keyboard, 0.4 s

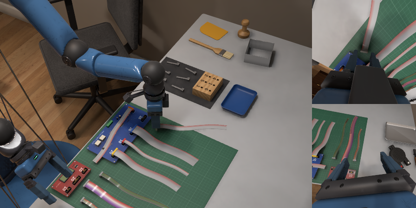R -310 1009 613, 63 71 -33, -26 -20 -94, 94. L -39 1100 925, 0 100 0, 0 0 -100, 39. Camera 1946, -3 74 67, 100 4 0

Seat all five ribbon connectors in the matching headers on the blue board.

L> a1 f7
